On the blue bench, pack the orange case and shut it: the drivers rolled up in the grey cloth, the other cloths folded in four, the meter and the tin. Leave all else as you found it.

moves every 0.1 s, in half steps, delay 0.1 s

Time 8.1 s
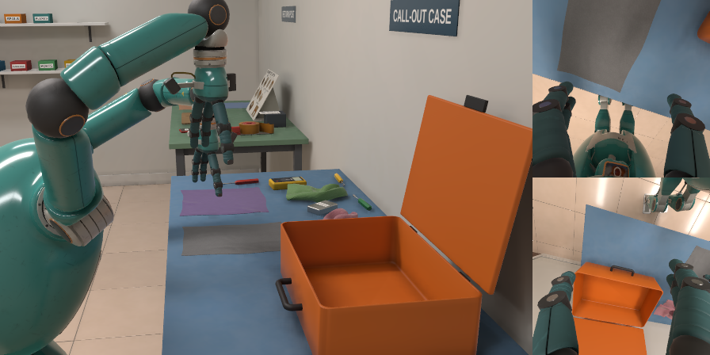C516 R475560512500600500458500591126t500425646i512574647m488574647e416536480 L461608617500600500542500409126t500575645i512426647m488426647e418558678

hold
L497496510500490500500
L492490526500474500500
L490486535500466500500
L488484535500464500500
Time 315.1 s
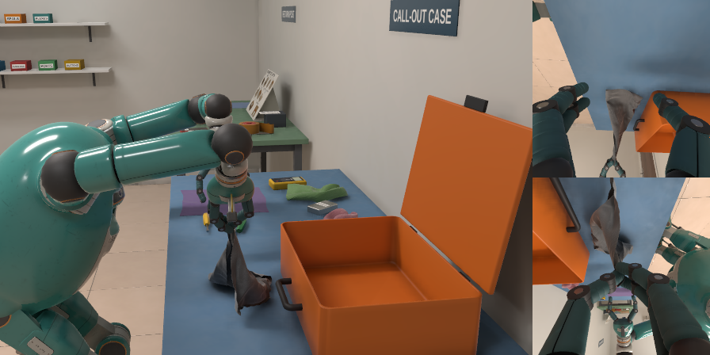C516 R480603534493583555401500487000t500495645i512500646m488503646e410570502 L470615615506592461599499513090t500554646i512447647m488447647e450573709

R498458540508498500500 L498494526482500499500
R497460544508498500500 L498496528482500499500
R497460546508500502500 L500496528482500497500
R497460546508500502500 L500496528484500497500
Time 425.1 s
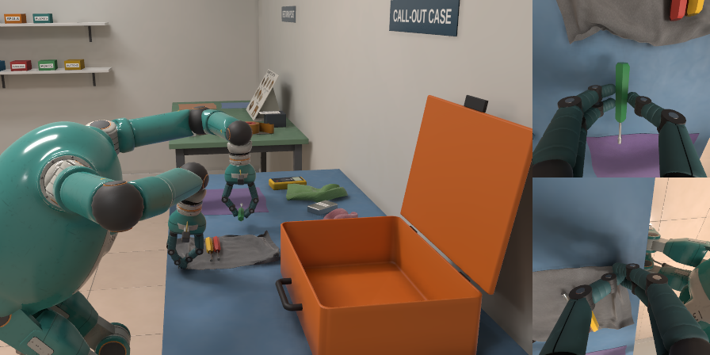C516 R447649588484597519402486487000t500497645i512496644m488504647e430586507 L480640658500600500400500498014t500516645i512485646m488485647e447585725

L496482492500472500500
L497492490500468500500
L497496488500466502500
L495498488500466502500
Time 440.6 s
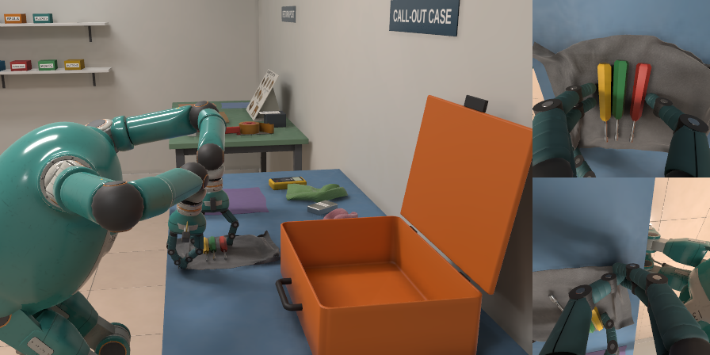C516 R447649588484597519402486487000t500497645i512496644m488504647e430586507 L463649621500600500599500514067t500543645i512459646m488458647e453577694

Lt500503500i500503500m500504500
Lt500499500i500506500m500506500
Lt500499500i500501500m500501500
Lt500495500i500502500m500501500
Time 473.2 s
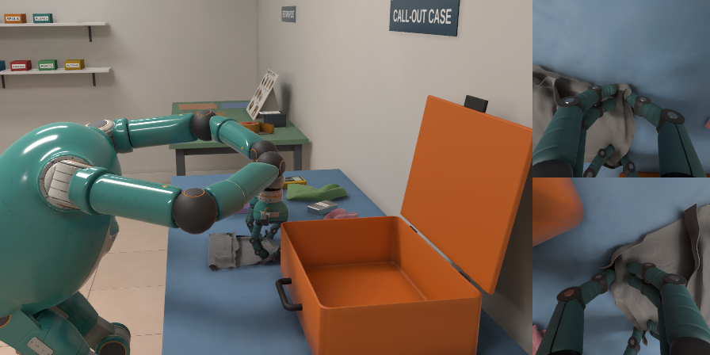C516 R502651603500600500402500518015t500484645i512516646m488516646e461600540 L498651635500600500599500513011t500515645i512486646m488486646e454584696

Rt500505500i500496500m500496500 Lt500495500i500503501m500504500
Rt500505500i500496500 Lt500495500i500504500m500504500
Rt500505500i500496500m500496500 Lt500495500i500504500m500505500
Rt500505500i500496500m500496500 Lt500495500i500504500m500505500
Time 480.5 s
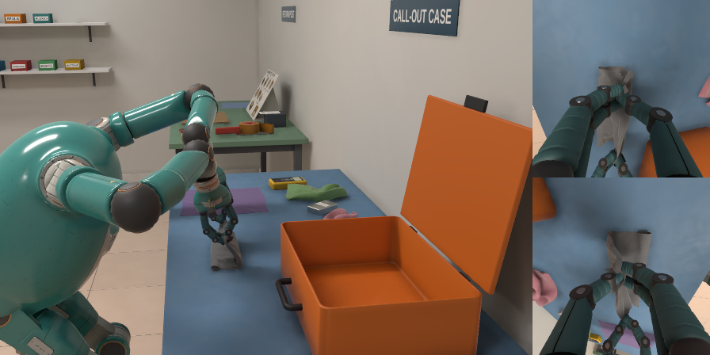C516 R472636597522595524404525491000t500495646i512506647m488507647e437588512 L467636633525597503596475513000t500503646i512495647m488496647e448564704

hold
hold
hold
hold
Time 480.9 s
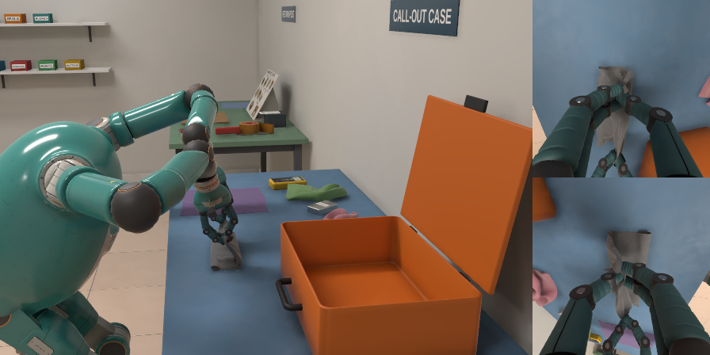C516 R472636597522595524404525491000t500495646i512506647m488507647e437588512 L467636633525597503596475513000t500503646i512495647m488496647e448564704

hold
hold
hold
hold
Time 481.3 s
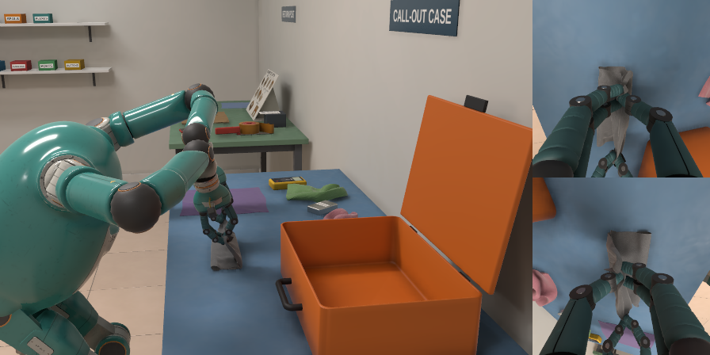C516 R472636597522595524404525491000t500495646i512506647m488507647e437588512 L467636633525597503596475513000t500503646i512495647m488496647e448564704

hold
hold
hold
hold
hold
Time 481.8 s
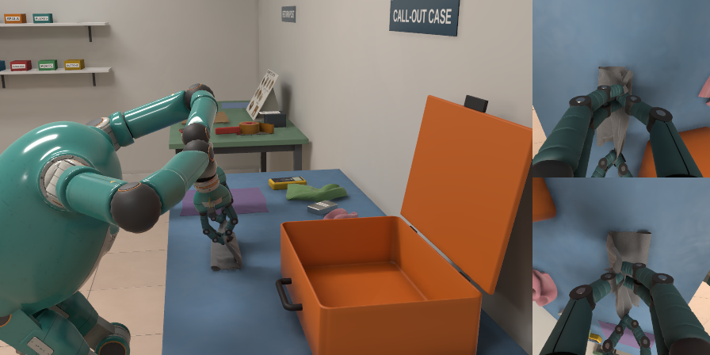C516 R472636597522595524404525491000t500495646i512506647m488507647e437588512 L467636633525597503596475513000t500503646i512495647m488496647e448564704

hold
hold
hold
hold
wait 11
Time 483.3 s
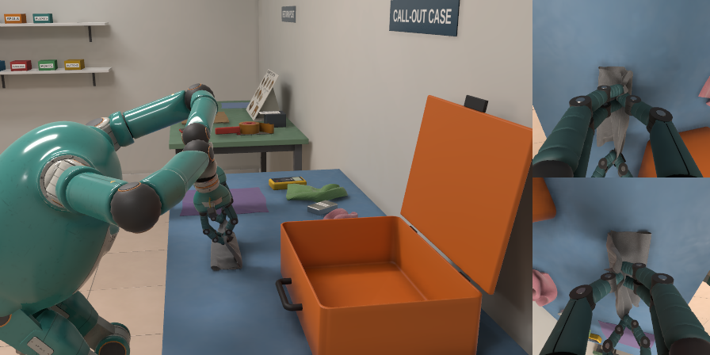C516 R472636597522595524404525491000t500495646i512506647m488507647e437588512 L467636633525597503596475513000t500503646i512495647m488496647e448564704

hold
hold
hold
hold
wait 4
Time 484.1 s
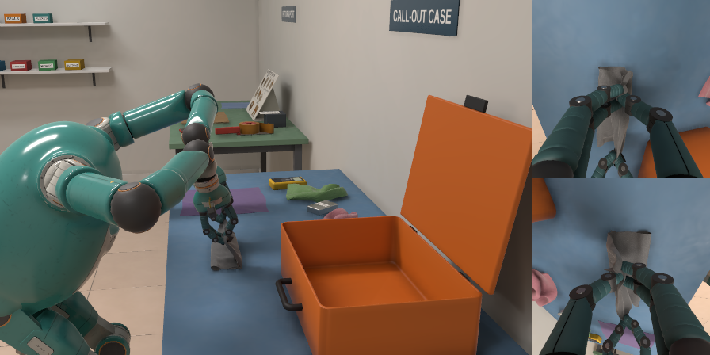C516 R472636597522595524404525491000t500495646i512506647m488507647e437588512 L467636633525597503596475513000t500503646i512495647m488496647e448564704

hold
hold
hold
hold
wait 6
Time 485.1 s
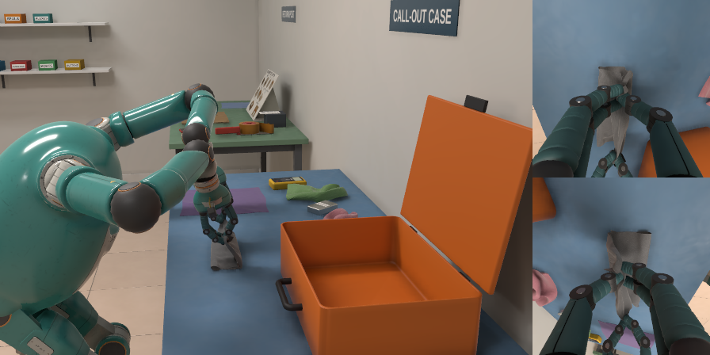C516 R472636597522595524404525491000t500495646i512506647m488507647e437588512 L467636633525597503596475513000t500503646i512495647m488496647e448564704

hold
hold
hold
hold
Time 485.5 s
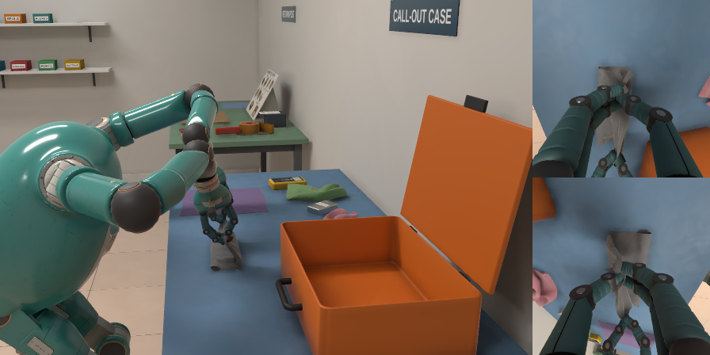C516 R472636597522595524404525491000t500495646i512506647m488507647e437588512 L467636633525597503596475513000t500503646i512495647m488496647e448564704

hold
hold
hold
hold
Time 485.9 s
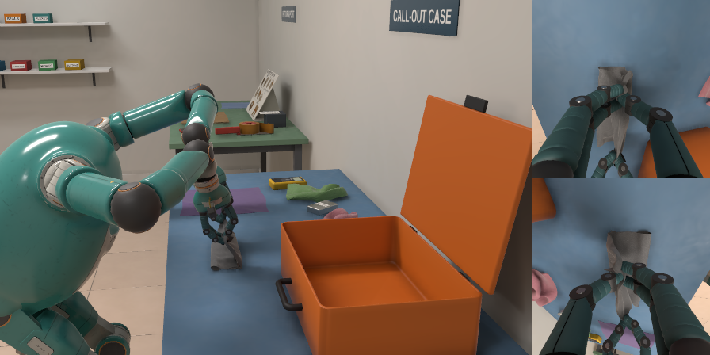C516 R472636597522595524404525491000t500495646i512506647m488507647e437588512 L467636633525597503596475513000t500503646i512495647m488496647e448564704

hold
hold
hold
hold
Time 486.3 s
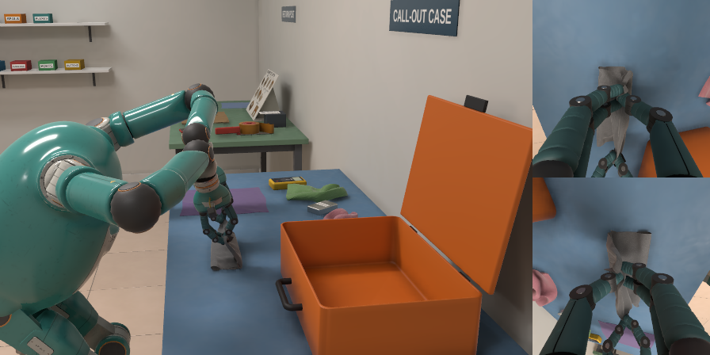C516 R472636597522595524404525491000t500495646i512506647m488507647e437588512 L467636633525597503596475513000t500503646i512495647m488496647e448564704

hold
hold
hold
hold
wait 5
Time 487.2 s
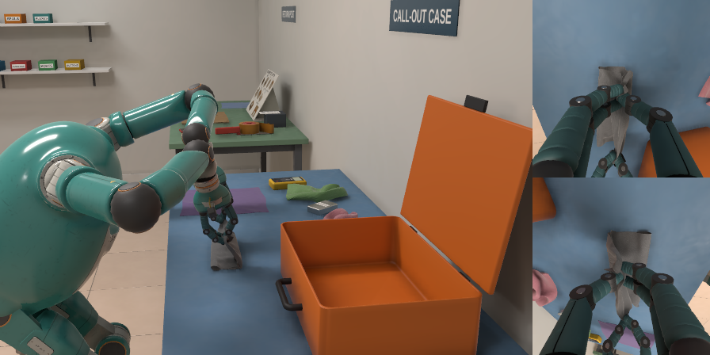C516 R472636597522595524404525491000t500495646i512506647m488507647e437588512 L467636633525597503596475513000t500503646i512495647m488496647e448564704

hold
hold
hold
hold
hold
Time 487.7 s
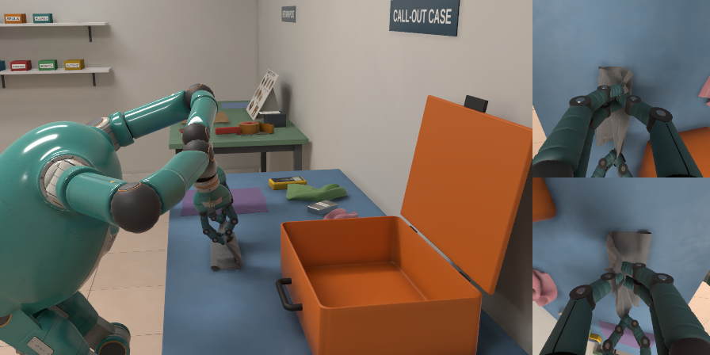C516 R472636597522595524404525491000t500495646i512506647m488507647e437588512 L467636633525597503596475513000t500503646i512495647m488496647e448564704

hold
R500502498 L500502502502498500500
Re498492498 Le500496496
R500502498e496486498 Le500492498
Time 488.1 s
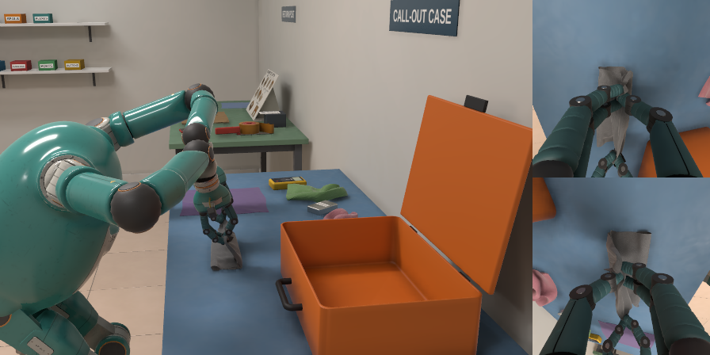C516 R472636597522595524404525491000t500495646i512506647m488507647e437588512 L467636633525597503596475513000t500503646i512495647m488496647e448564704

R500502498e496484500 L500504502e500490498
R500504498e496484500 Le500488496
Re496482500 Le498482494
Re496480500 Le498482496
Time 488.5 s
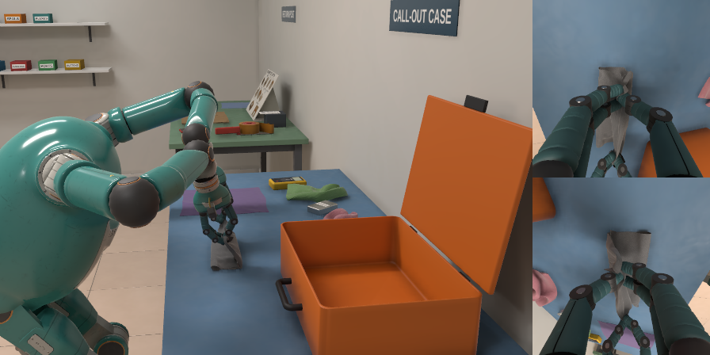C516 R472636597522595524404525491000t500495646i512506647m488507647e436585511 L467636633525597504596475513000t500503646i512495647m488496647e448562704

R500504498e496482502 L500506502e498484494
Re494480502 Le496482494
Re492474502 Le494476492
Re492474504 L498506502e492476492
